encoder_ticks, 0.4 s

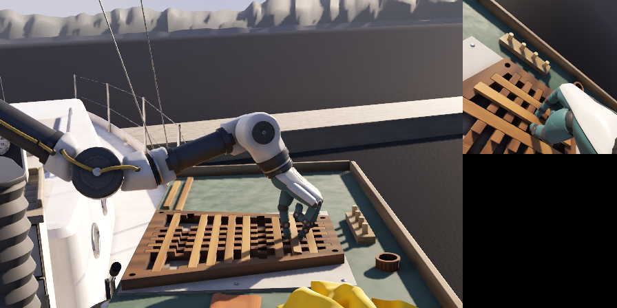R joints 44 25 60 11 -80 20, 587 -479 36, -14 12 -98, 83 -53 -18, 5, tips 16 32 125, 16 58 126, 7 45 63, -10 43 56, -21 41 52. Torso joints 391. Base. Camera -74 -1391 448, 48 85 -21, 86 -50 -5
2554,2334,2731,2170,1137,2279,5,16,32,125,16,58,126,7,45,63,-10,43,56,-21,41,52,391,0,0,2048

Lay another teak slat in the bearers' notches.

2432,2342,2882,2141,1218,2342,0,17,42,122,18,49,123,6,45,63,-10,43,56,-21,41,52,391,0,0,2048
